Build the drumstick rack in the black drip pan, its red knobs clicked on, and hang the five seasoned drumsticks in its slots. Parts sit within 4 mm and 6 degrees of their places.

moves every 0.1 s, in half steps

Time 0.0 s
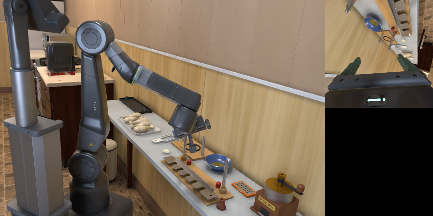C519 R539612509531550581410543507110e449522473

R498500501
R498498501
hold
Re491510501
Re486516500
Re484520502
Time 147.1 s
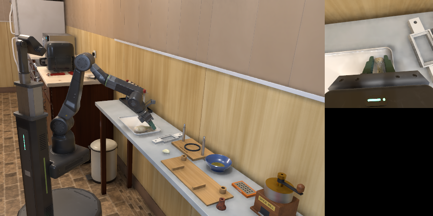C519 R497672659550583526546500411029e390573663

R498498501500500500497
hold
hold
hold
R493478498
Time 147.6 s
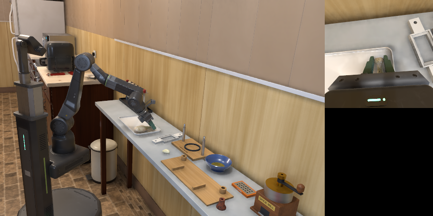C519 R497672659550583525546500411027e390573663

R489454495
R481434491
R477428489
R468430484
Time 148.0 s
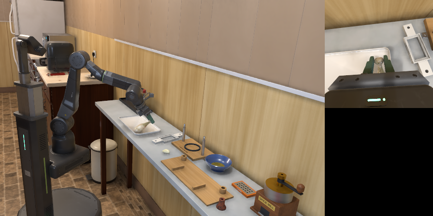C519 R493659657550583525546500411027e382570663

R460434480
R455436479
R455438486
R463432507
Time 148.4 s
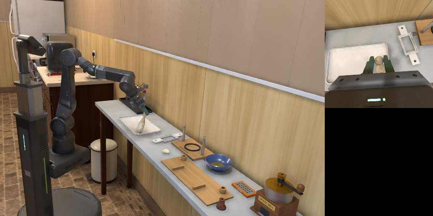C519 R484645653550583525545500411027e369568663

R474428532
R476446562
R476472585
R474488596500500497500
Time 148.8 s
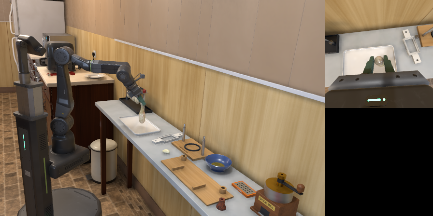C519 R479634665550583525545500411027e359566665

R473496599
R475498601502498499500
R476500599
R476500599
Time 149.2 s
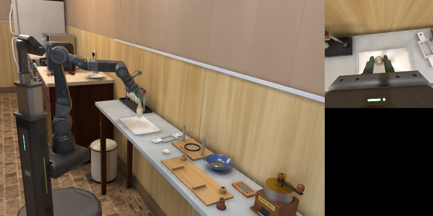C519 R473633687551582526546500411027e353566665

R475498601502498499500
R473498599
R475498598
R476498599502500499500
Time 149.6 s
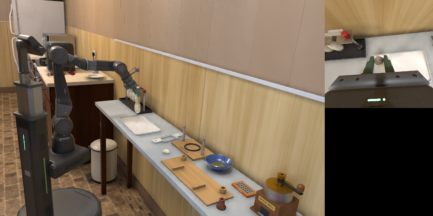C519 R468633710551582526546500411027e352566665

R476500599
R473500599502498499500
R475498598
R477498594
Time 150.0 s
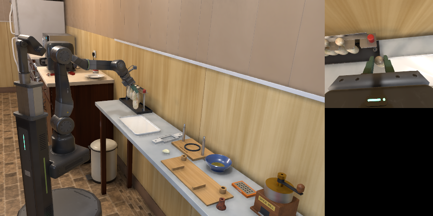C519 R463633732551581527547500412027e356566669

R478500588502498499500
R482500570
R487498547
R494498522
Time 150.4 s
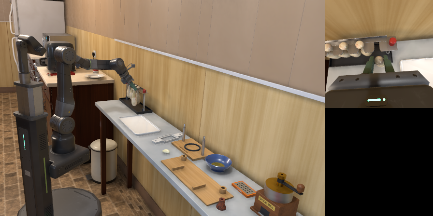C519 R459633748552581528547500412027e359567674

hold
R499498498
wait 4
R499498498
hold
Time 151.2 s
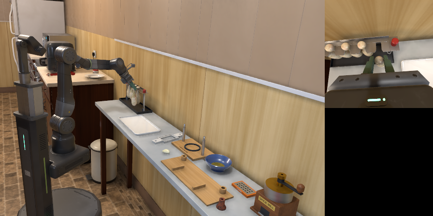C519 R459633748552581528547500412027e359567674

hold
R515502507506500501500
R532504516511500505500
R541502522
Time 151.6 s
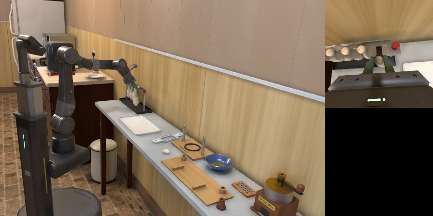C519 R464634751550581532547505412027e362567677

R544500522503500500500
R536502518
R527506513500500500511
R513504508
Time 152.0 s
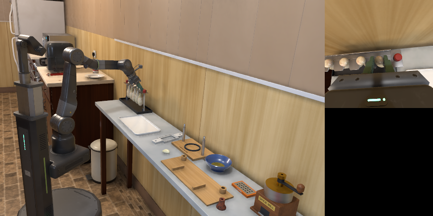C519 R471635755549581532547506412031e368569683

hold
hold
hold
hold
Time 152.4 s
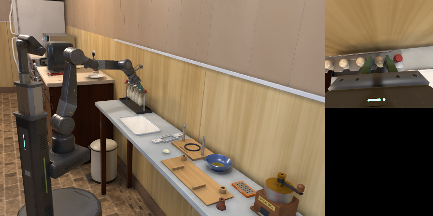C519 R471635755550581532547506412038e369569683

R480484490
R460470480500500500522
R440458472500500497500
R425454473499500496500
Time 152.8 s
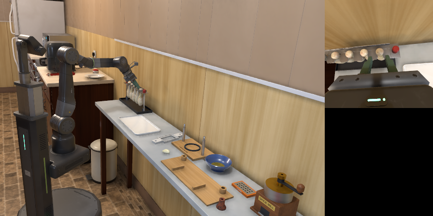C519 R461628751551580532547505412038e362567677

R415454478498500491500
R415462486497502490500
R430470489498502491500
R452480493498500494500
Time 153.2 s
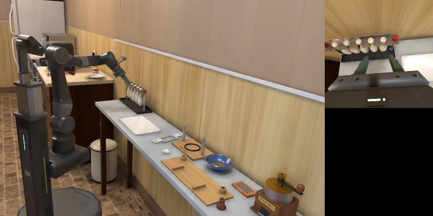C519 R446621748556577531547501412060e351566663

R475490496
hold
hold
hold
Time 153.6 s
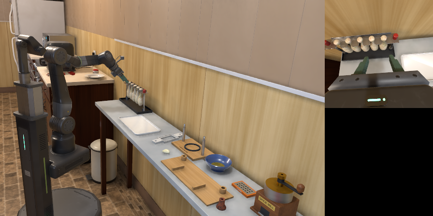C519 R443620747557576530547500412060e349566661

hold
hold
hold
hold
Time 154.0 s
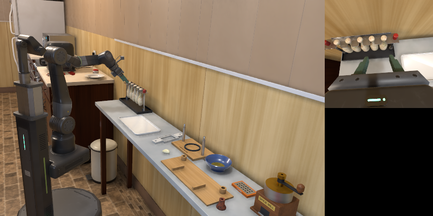C519 R443620747557577530547500412060e349566661

hold
hold
hold
hold
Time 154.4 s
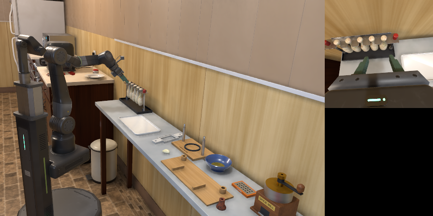C519 R443620747557577530547500412060e349566661

done
